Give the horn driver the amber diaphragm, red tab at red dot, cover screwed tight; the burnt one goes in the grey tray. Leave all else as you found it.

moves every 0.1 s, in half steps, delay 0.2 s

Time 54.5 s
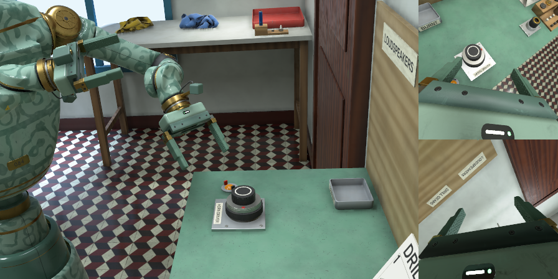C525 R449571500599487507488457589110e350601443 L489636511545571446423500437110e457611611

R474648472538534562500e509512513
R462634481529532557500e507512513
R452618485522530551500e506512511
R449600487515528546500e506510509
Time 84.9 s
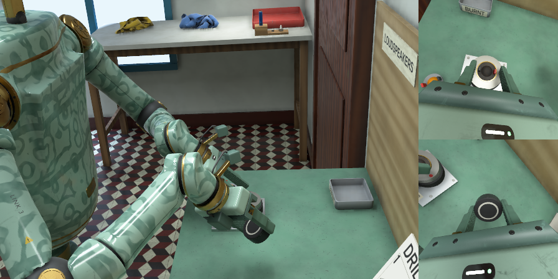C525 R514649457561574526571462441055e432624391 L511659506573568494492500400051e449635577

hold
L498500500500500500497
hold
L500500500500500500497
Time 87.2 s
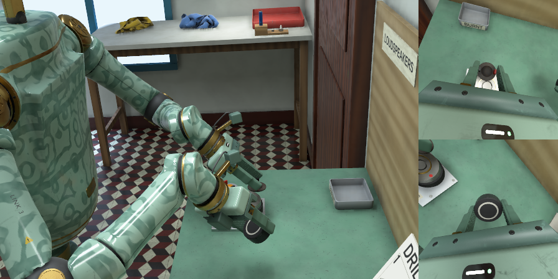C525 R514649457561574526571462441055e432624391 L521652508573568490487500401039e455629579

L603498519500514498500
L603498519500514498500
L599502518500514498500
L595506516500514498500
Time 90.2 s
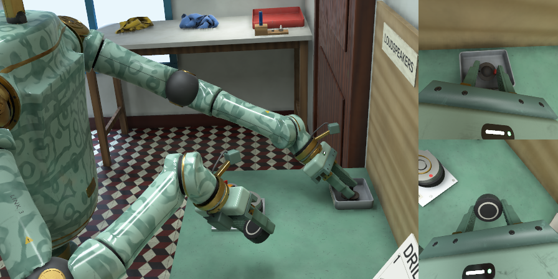C525 R514649457561574526571462441055e432624391 L577668519571565473464500407039e474609557

hold
L500496500500498498503
L498488500
L490474502500498502500
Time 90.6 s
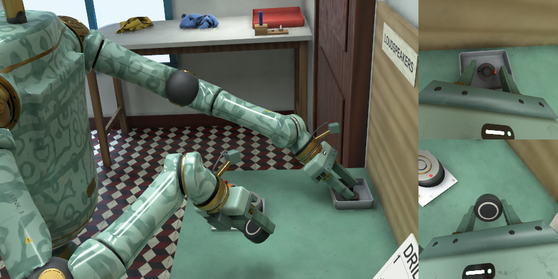C525 R514649457561574526571462441055e432624391 L577668519570566472463500407052e474609556

L481460506502494508500
L465450511502488512500
L447444518505482517500
L435450523506476521500
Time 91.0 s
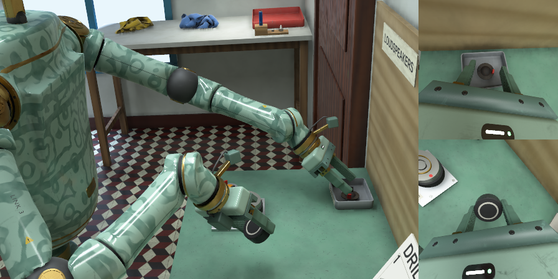C525 R514649457561574526571462441055e432624391 L575663519570567475466500406055e474609564

L431466523505474524500
L427482522503474526500
L423496523503472526500
L421502523503472526500
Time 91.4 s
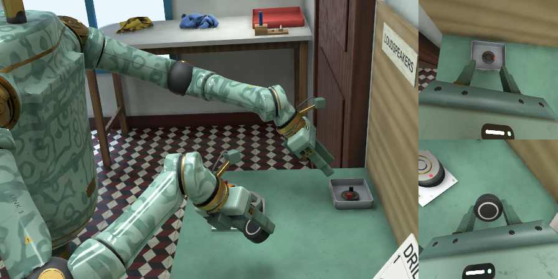C525 R514649457561574526571462441055e432624391 L562653523563577488482499402055e472608576

L421504523501472528500
L423504521499472529500
L422504519499474527500
L420504519497474527500
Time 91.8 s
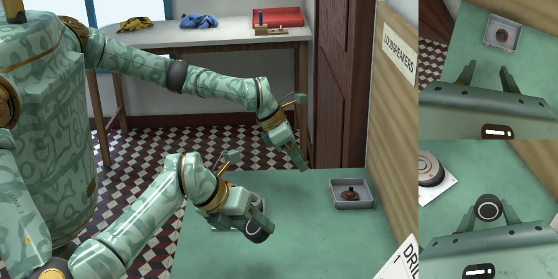C525 R514649457561574526571462441055e432624391 L545652528548588500503499400055e470609581

L420504519495472527500
L420506517495472527500
L422508517495474527500
L428514516493476526500
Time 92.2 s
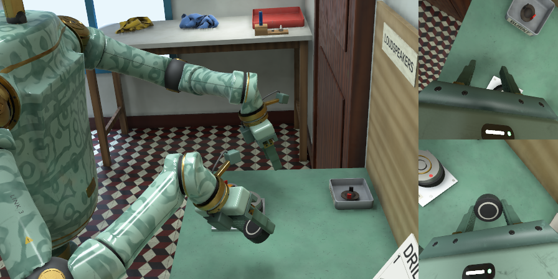C525 R514649457561574526571462441055e432624391 L528653533530595506524498403055e468609586

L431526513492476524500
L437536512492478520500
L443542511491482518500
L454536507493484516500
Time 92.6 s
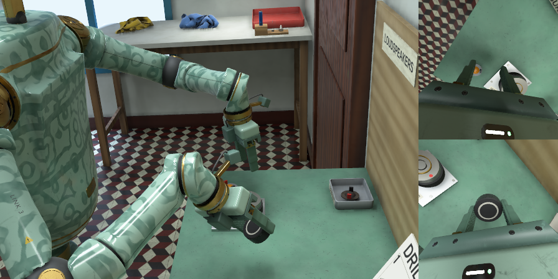C525 R514649457561574526571462441055e432624391 L512656536512599505543499410055e465609592

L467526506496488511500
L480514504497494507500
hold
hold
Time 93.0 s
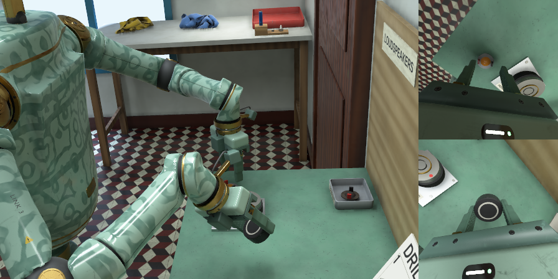C525 R514649457561574526571462441055e432624391 L503664538501600500553500415055e461612596

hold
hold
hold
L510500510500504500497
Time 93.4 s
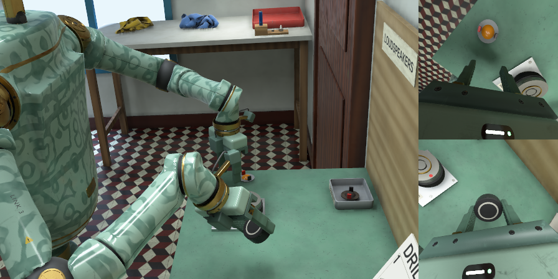C525 R514649457561574526571462441055e432624391 L502665538500600500554500416055e460612597

L520500521500506500500
L530500531500508500500
L538502539500512500500
L539502541500512498500e495502505
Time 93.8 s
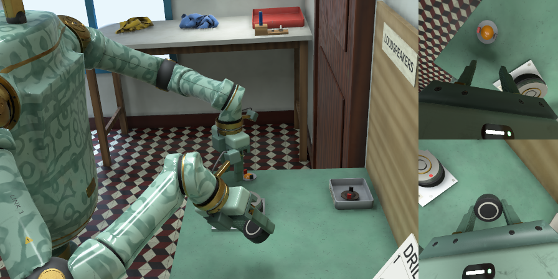C525 R514649457561574526571462441055e432624391 L504665540500600500552500415052e460612597

L534502538500510498500e496504503
L521510524500506500500
L510516510
L503518504
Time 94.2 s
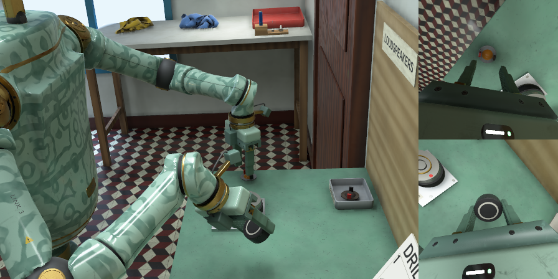C525 R514649457561574526571462441055e432624391 L512665549500600500544500410052e460612598

L500518500
L500516500
L498512498
hold
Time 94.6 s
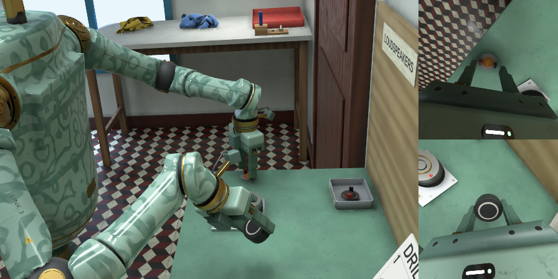C525 R514649457561574526571462441055e432624391 L514669551500600500544500410052e459613597

hold
hold
L500500502500502500497
hold
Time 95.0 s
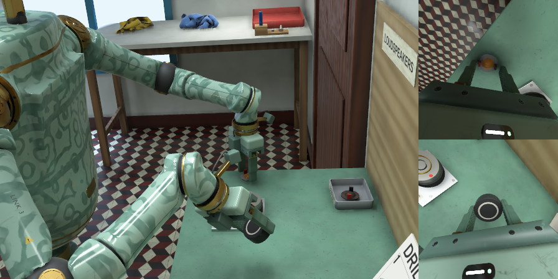C525 R514649457561574526571462441055e432624391 L514671550500600500544500410052e459614597

L500498500500500500497
hold
L498498500500500500497
L498500500
